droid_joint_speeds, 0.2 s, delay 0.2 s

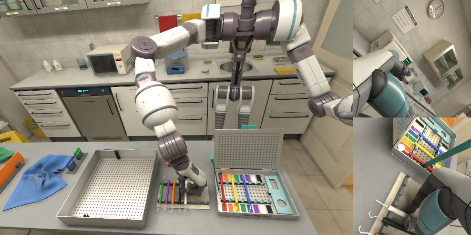R joints 98 35 -120 73 -64 45 111, 770 -219 33, 15 -31 -94, -2 95 -31, 2, tips 21 42 153, 24 75 155, 9 54 93. L joints 34 29 0 101 85 -43 43, 760 230 409, 23 -97 1, -97 -23 -12, 119, tips 21 14 152, 30 -130 154, 6 -130 154. Torso joints 560. Base. Camera 1140 -125 703, -77 -22 -60, -22 97 -8

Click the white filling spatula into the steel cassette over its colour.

[-0.01, 0.00, 0.00, -0.01, 0.01, 0.00, -0.01, 1.00, 0.002, -0.004, -0.001, 0.002, -0.008, 0.000, 0.000, 0.000, 0.000, 0.00, 0.00, 0.00, 0.00, 0.00, 0.00, 0.00, 0.00, 0.000, 0.000, 0.000, 0.000, 0.000, 0.000, 0.000, 0.000, 0.000, 0.000, 0.000, 0.000, 0.00]
